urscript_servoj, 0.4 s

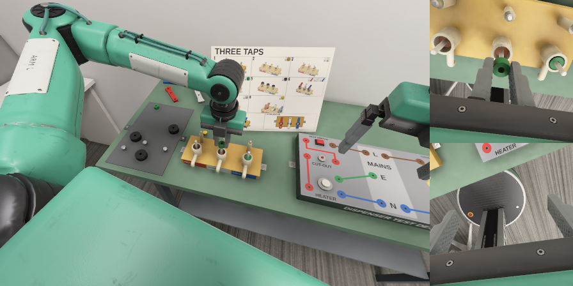R joints 114 45 -84 127 -63 97 -95, 395 -155 288, 0 0 -100, 0 -100 0, 110. L joints 102 44 -103 128 94 -82 93, 435 156 114, -1 0 -100, 18 -98 -1, 20. Torso joints 614. Base. Head 25 52. Camera 123 32 544, 55 26 -79, 43 -90 0
servoj([1.9856, 0.7840, -1.4701, 2.2218, -1.0967, 1.6967, -1.6577]) # right
rq_move(0) # right
servoj([1.7787, 0.7747, -1.7915, 2.2363, 1.6435, -1.4258, 1.6234]) # left
rq_move(208) # left
set_torso([0.614])
set_base([0.000, 0.000, 0.0000])
set_head([0.4407, 0.9080])

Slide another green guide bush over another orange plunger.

servoj([1.7598, 0.7720, -1.8025, 2.2356, 1.6181, -1.4142, 1.6277]) # left
rq_move(230) # left
set_base([0.000, 0.000, -0.0003])
